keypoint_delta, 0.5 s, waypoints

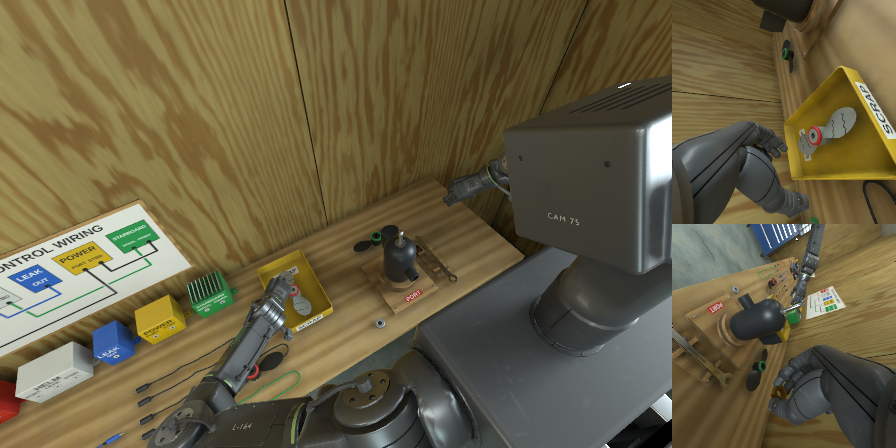R 282 748 676, -21 90 39, -94 -7 -33, 11, tips 13 27 104, 20 51 104, 5 51 104, -8 36 47, -19 35 43. L -264 841 431, -51 82 28, -49 -1 -87, 56, tips 13 -5 104, 18 -74 106, 3 -74 106, -11 -74 102, -22 -72 92. Base. Camera 976, -8 77 63, 99 10 0

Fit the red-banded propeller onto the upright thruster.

R500500500490499496511501504t501509497i499497500m500495498r500500501l500500500 L485491472511498432450497459t500500500i500500500m500500500r500500500l499497499 B500500500
